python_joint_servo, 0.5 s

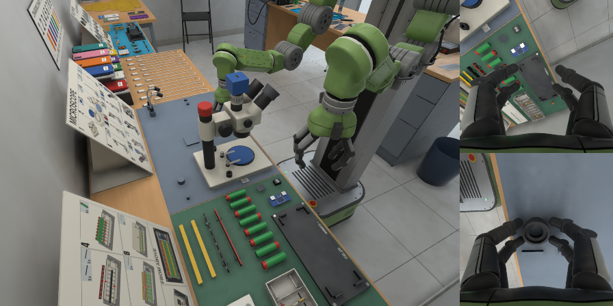R joints -9 19 15 75 127 139 136, 554 -124 23, 0 0 -100, 100 -1 0, 41, tips 18 -28 147, 18 29 147, -18 29 146, -18 -29 147. L joints 18 4 79 36 104 165 56, 527 343 200, -1 0 -100, -86 50 1, 59, tips 18 38 147, 18 -37 147, -18 -38 147, -18 38 147. Torso joints 690. Base. Camera 892 616 614, -31 -65 -70, -90 43 0
right.servo_j([-0.152, 0.325, 0.259, 1.308, 2.219, 2.422, 2.380])
right.gripper.move(0.041)
right.move_thumb(0.018, -0.028, 0.147)
right.move_index(0.018, 0.029, 0.147)
right.move_middle(-0.018, 0.029, 0.146)
right.move_ring(-0.018, -0.029, 0.147)
left.servo_j([0.313, 0.064, 1.378, 0.622, 1.820, 2.882, 0.984])
left.gripper.move(0.059)
left.move_thumb(0.018, 0.038, 0.147)
left.move_index(0.018, -0.037, 0.147)
left.move_middle(-0.018, -0.038, 0.147)
left.move_ring(-0.018, 0.038, 0.147)
torso.move(0.690)
base.move(0.000, 0.000, 0.000)

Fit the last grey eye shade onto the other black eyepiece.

right.gripper.move(0.014)
right.move_thumb(0.018, -0.019, 0.147)
right.move_index(0.018, 0.018, 0.147)
right.move_middle(-0.018, 0.020, 0.147)
right.move_ring(-0.018, -0.020, 0.147)
left.move_index(0.018, -0.038, 0.147)
